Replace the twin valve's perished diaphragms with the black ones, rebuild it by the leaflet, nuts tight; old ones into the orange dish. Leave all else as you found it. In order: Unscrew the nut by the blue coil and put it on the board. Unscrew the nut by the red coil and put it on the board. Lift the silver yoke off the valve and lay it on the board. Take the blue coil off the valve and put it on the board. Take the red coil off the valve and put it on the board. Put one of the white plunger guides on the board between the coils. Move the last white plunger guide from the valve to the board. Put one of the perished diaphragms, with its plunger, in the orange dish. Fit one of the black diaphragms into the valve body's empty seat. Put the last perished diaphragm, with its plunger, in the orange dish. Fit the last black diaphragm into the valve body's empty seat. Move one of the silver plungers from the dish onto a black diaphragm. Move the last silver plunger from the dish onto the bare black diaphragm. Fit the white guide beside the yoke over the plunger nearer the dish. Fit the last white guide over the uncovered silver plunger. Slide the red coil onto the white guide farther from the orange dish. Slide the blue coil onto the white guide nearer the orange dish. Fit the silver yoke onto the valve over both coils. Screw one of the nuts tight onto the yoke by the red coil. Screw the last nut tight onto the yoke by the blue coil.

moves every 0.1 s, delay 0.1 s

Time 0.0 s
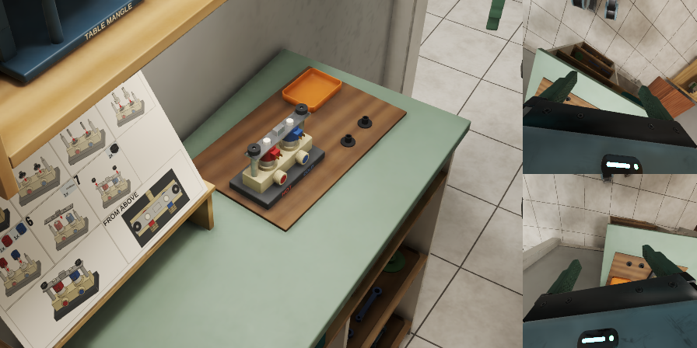C545 R610703566500600500478500402110e645681626 L611703484500600499479499402110e601681416

hold
B501501500
B502504500
B504508499
B507511499
B509515499
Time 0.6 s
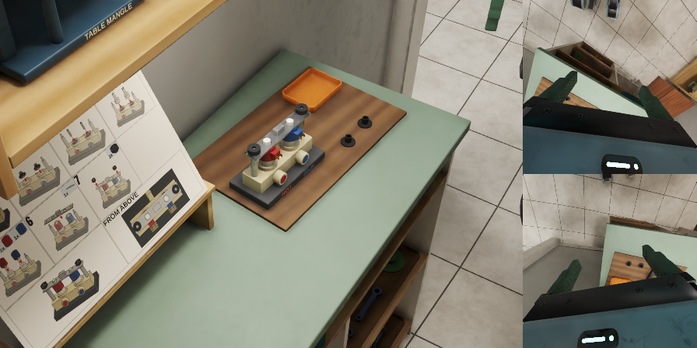C545 R609703565500600500478500402110e644681625 L610703483500600499479499402110e600681415

B511519499
B512522498
B514525498
B516528497
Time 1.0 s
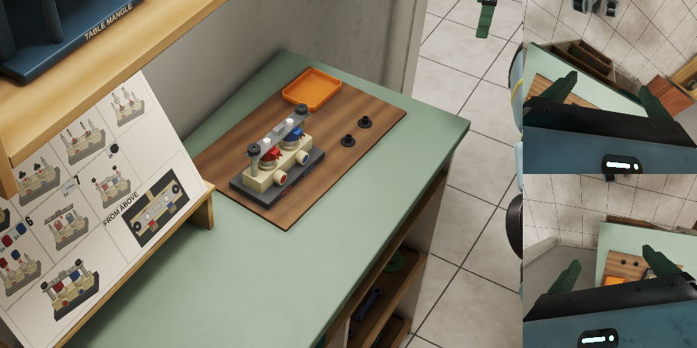C545 R603703559500600500478500402110e638681619 L604703476500600499479499402110e593681409

B518531497
B519533497
B520534498
B521536497
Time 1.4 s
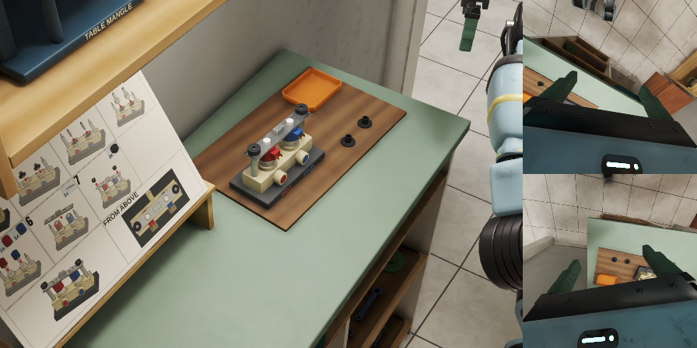C545 R593703548500600500477500403110e629681608 L593703466500600499478499402110e582681398

B521537497
B522538497
B522538497
B522539497
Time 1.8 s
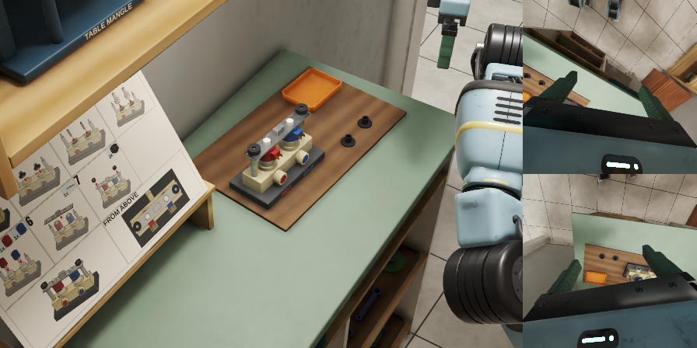C545 R580703534500600500476500403110e614681591 L579703451500600499477499403110e565681382

B522538497
B522537497
B521536497
B520535497
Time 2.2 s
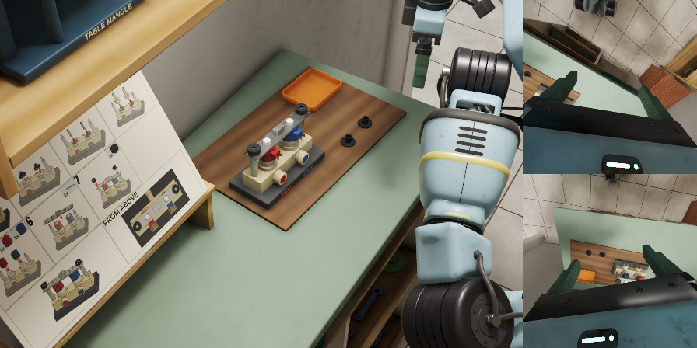C545 R569703522500600500475500403110e605681581 L567703440500600499476499403110e555681373

B519533497
B518531497
B517529497
B515526498
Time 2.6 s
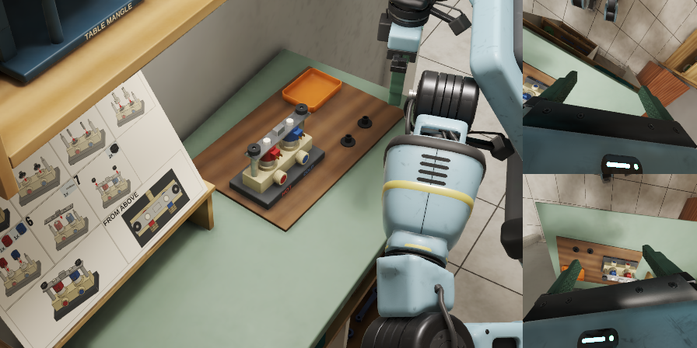C545 R556703509500600500474500403110e592681567 L554703427500600499475499403110e540681359

B513523498
B511519499
B509516499
B507512499
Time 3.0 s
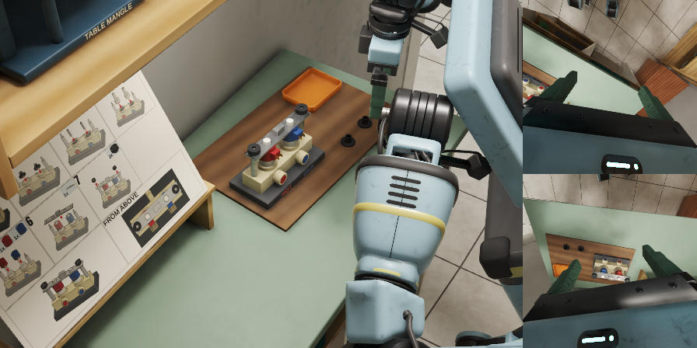C545 R550703503500600500474500403110e587681561 L547703420500600499475499403110e534681353

B505509499
B503505499
hold
hold
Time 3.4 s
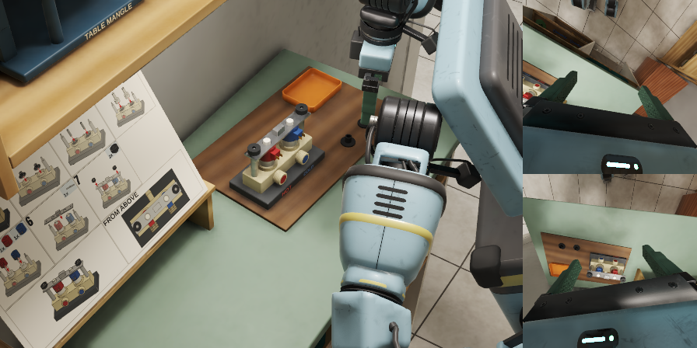C545 R546703499500600500474500404110e584681558 L544703417500600499474499403110e530681350

R498502504500503500460
R495505507500507500460
R491510512500508500460
R488514518500508500500
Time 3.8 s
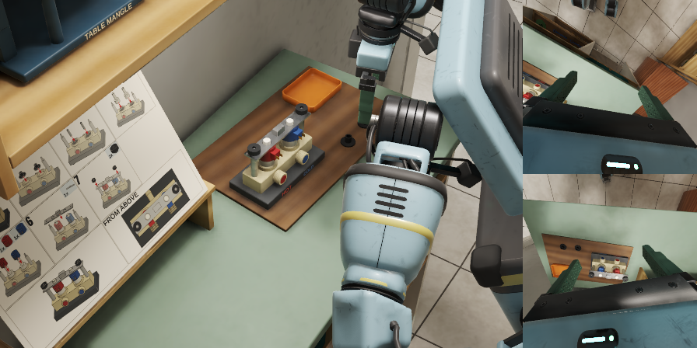C545 R545705502500600500467500405110e585682560 L544703418500600499474499403110e530681350

R483519525500508500500
R479523529500508500500e506514512
R476527533500507500460e511508512
R475529536500507500460e510509511
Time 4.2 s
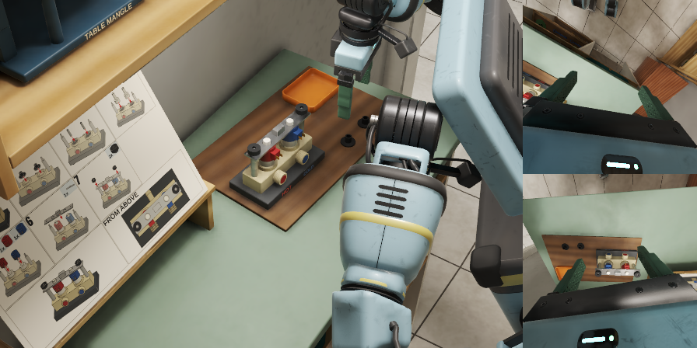C545 R539712511500600500458500409087e586687563 L544703418500600499474499403110e530681350

R474530537500508501460e506514510
R474531536500508501474
R476529533500508500500
R479528529500508500500
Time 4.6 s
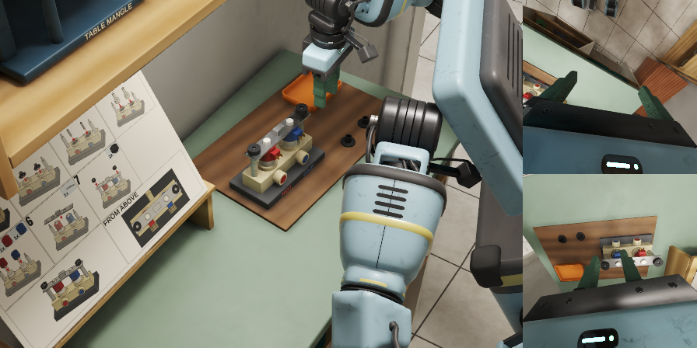C545 R528725527500600499447500415032e589692567 L544703418500600499474499403110e530681350

R483524523501508501500
R487520518501507501500
R493515511
R496510505
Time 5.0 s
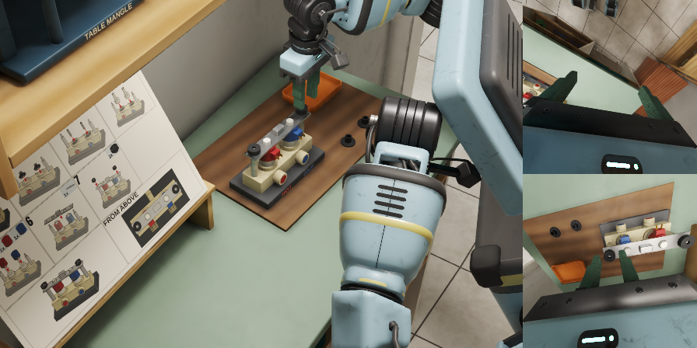C545 R520736538500600500438500422032e588698569 L544703418500600499474499403110e530681350

R498505501500500500500
R499502500
hold
hold
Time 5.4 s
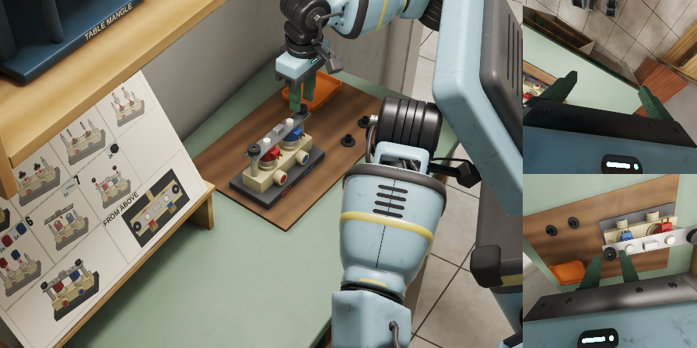C545 R519739539500600500437500422032e588699569 L544703418500600499474499403110e530681350

R501501500
R500502501
R500507501
R500510500
R500510500
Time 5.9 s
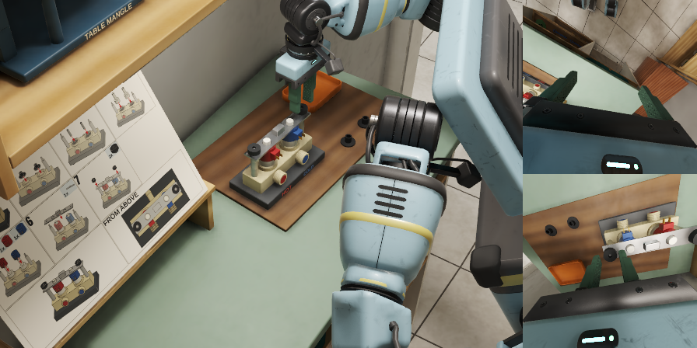C545 R519741540500600500437500422032e588701569 L544703418500600499474499403110e530681350

R500507500
R500504500
hold
hold
